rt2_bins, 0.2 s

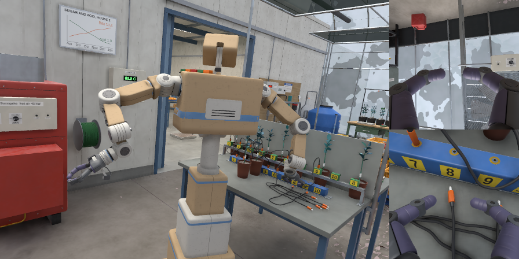R -7 -598 40, 46 -60 -66, -79 -61 0, 50, tips 0 -35 135, 0 32 133. L -277 680 211, -18 84 -51, -98 -21 0, 25, tips 0 21 130, 0 -20 131. Base. Camera -1285 517 625, 94 -30 -18, -29 -95 9

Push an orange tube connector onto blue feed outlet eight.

0 136 122 119 117 119 147 184 128 130 128 128 122 128 128 128 128 128 128 128 205 128 128 128 128 128 128 128 128 128
